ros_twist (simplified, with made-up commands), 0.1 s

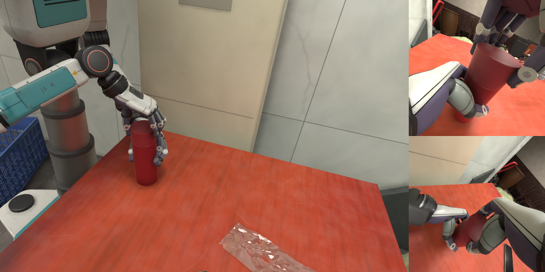R 281 -15 181, 0 -1 -100, 89 46 0, 62, tips 9 8 123, 23 85 123, 5 86 123, -13 80 119, -28 83 106. L 290 -28 90, 15 -84 -52, -98 -19 1, 57, tips 12 -9 123, 22 -80 123, 5 -81 123, -12 -84 120, -28 -78 107. Camera 598 -579 594, -20 81 -55, 95 30 9

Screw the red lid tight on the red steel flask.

right_twist: {linear: {x: 0.000, y: 0.000, z: 0.000}, angular: {x: -0.03, y: 0.01, z: 0.29}}
right_gripper: {position: 0.048}
right_thumb: {thumb_x: -0.033, thumb_y: -0.111, thumb_z: 0.071}
right_index: {index_x: 0.002, index_y: 0.060, index_z: 0.003}
right_middle: {middle_x: 0.000, middle_y: 0.043, middle_z: 0.010}
right_ring: {ring_x: -0.002, ring_y: 0.016, ring_z: 0.002}
right_little: {little_x: 0.000, little_y: 0.000, little_z: 0.000}
left_twist: {linear: {x: 0.000, y: 0.000, z: 0.000}, angular: {x: 0.00, y: 0.00, z: 0.00}}
left_gripper: {position: 0.042}
left_thumb: {thumb_x: -0.015, thumb_y: 0.105, thumb_z: 0.060}
left_index: {index_x: 0.004, index_y: -0.072, index_z: 0.015}
left_middle: {middle_x: -0.005, middle_y: -0.056, middle_z: 0.023}
left_ring: {ring_x: -0.004, ring_y: -0.030, ring_z: -0.002}
left_little: {little_x: 0.000, little_y: 0.000, little_z: 0.000}
